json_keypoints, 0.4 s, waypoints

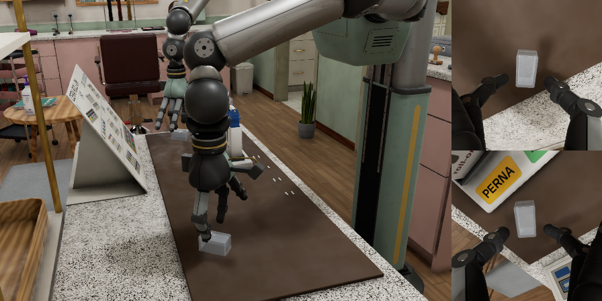R 573 -151 828, 1 0 -100, 59 81 0, 45, tips 0 -32 145, 23 99 132, 0 30 147, -23 103 129. L 615 488 825, -1 1 -100, 61 79 0, 45, tips 0 32 145, 23 -102 129, 0 -31 147, -23 -101 130. Base. Camera 757 1137 1231, -24 -90 -37, -96 26 -3
{"right": {"points": [572.7, -150.8, 948.3, 554.4, -176.7, 828.1, 592.2, -124.3, 828.5], "thumb": [0.0, -32.3, 144.6], "index": [23.0, 99.0, 132.3], "middle": [0.0, 30.1, 146.8], "ring": [-23.0, 102.7, 128.9]}, "left": {"points": [615.9, 487.4, 945.0, 635.0, 513.8, 825.0, 595.2, 462.4, 825.0], "thumb": [0.0, 31.9, 145.1], "index": [23.0, -102.4, 129.5], "middle": [0.0, -30.8, 146.8], "ring": [-23.0, -101.4, 130.3]}, "base": [0.0, 0.0, 0.000]}

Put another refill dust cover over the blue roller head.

{"right": {"points": [572.7, -150.9, 948.2, 554.2, -177.1, 828.1, 592.4, -124.2, 828.4], "thumb": [0.0, -32.7, 144.7], "index": [23.0, 103.6, 127.9], "middle": [0.0, 30.4, 146.9], "ring": [-23.0, 103.1, 128.5]}, "left": {"points": [613.9, 486.4, 921.4, 632.9, 512.6, 801.4, 593.5, 461.6, 801.4], "thumb": [0.0, 31.2, 145.2], "index": [23.0, -102.4, 129.6], "middle": [0.0, -29.7, 146.8], "ring": [-23.0, -102.8, 129.0]}, "base": [0.0, -0.1, 0.000]}
